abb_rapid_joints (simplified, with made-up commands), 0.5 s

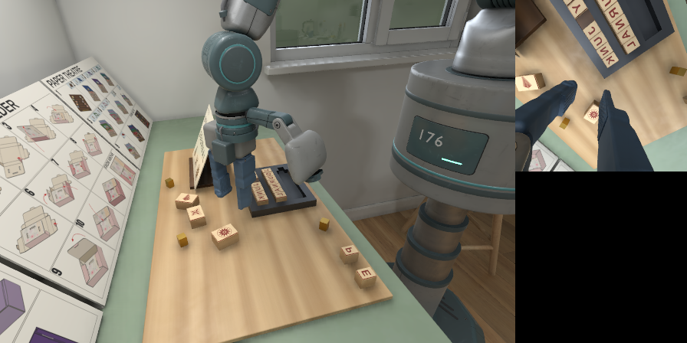R joints 14 54 98 -1 28 -33, 578 -134 73, -1 0 -100, -34 94 0, 40. Torso joints 299. Base. Camera 768 242 381, -44 -74 -51, -84 53 -4
MoveAbsJ [13.6,53.5,98.3,-0.8,28.3,-33.0], v10, fine, tool0;
g_MoveTo 39.8;
Set_torso [299.4];
Set_base [0.0,0.0,0.0];

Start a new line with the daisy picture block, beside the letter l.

MoveAbsJ [9.2,57.5,89.9,0.4,32.4,-11.7], v150, fine, tool0;
